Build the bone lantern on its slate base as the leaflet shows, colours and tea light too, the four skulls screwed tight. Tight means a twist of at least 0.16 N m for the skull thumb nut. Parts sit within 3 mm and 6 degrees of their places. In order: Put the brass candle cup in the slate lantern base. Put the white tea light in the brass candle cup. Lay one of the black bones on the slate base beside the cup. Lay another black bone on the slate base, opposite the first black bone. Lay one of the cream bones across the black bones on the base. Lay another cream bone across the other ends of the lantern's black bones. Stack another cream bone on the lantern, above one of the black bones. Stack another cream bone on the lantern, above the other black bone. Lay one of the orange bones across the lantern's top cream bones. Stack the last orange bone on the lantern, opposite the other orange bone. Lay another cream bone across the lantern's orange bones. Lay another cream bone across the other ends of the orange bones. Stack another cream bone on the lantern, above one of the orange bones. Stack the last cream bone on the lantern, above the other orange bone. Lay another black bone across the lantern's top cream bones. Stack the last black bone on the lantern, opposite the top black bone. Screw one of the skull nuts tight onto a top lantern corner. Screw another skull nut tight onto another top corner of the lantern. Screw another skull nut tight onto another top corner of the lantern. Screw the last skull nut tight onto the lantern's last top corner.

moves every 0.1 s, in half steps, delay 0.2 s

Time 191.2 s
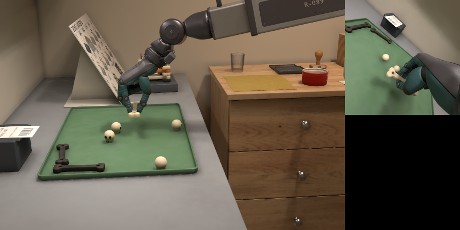C518 R472589541500600500400500499009t516535622i523559622m507559622r492528567l484530558e524532544

R506472628500548500500
R506472632500550500500
R506472632500550500500
R506470632502550498500t500509497r500501498
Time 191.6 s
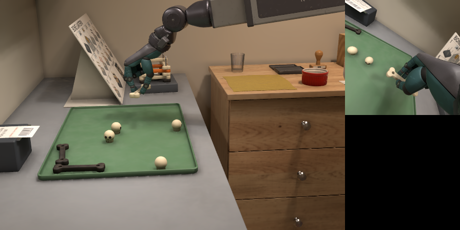C518 R473582566500600499405500531009t516535622i523560622m506559622r492528565l483531556e524527557

R506470630502550498500
R506472630502550500500
R504472630502550500500
R506472630502550498500
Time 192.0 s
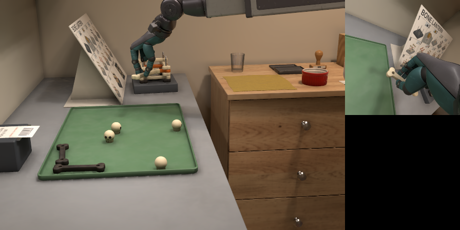C518 R475576593500600498423501563009t516535622i523560622m506559622r492529564l483531556e521522573

R506472630502550498500
R506474632502552498500
R504484626502550500500
R504498616502544500500
